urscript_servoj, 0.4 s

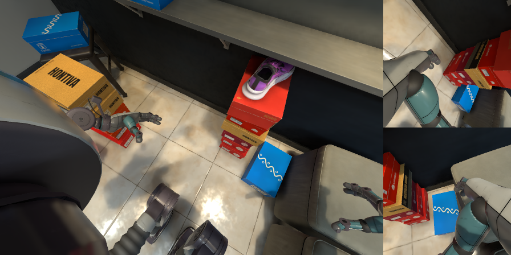R joints 9 57 21 128 68 -61 56, 532 -358 546, -10 65 -75, 88 -30 -37, 119, tips 22 -44 130, 30 160 131, 6 160 132. L joints -20 30 31 135 89 -45 54, 362 308 527, 23 -94 -24, -66 -34 67, 119, tips 21 44 130, 30 -159 131, 6 -160 132. Torso joints 161. Base. Head 37 65. Camera 268 37 1071, 33 26 -91, 61 -79 0
servoj([0.1535, 0.9918, 0.3585, 2.2419, 1.1888, -1.0593, 0.9847]) # right
rq_move(0) # right
set_thumb([0.022, -0.044, 0.130]) # right
set_index([0.030, 0.160, 0.131]) # right
set_middle([0.006, 0.160, 0.132]) # right
servoj([-0.3511, 0.5321, 0.5422, 2.3488, 1.5619, -0.7908, 0.9408]) # left
rq_move(0) # left
set_thumb([0.021, 0.044, 0.130]) # left
set_index([0.030, -0.159, 0.131]) # left
set_middle([0.006, -0.160, 0.132]) # left
set_torso([0.161])
set_base([0.000, 0.000, 0.0000])
set_head([0.6531, 1.1358])

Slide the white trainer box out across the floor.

servoj([0.1893, 0.9933, 0.2980, 2.2169, 1.1585, -1.0222, 0.9523]) # right
servoj([-0.3505, 0.5329, 0.5416, 2.3485, 1.5608, -0.7907, 0.9423]) # left
set_middle([0.005, -0.160, 0.132]) # left
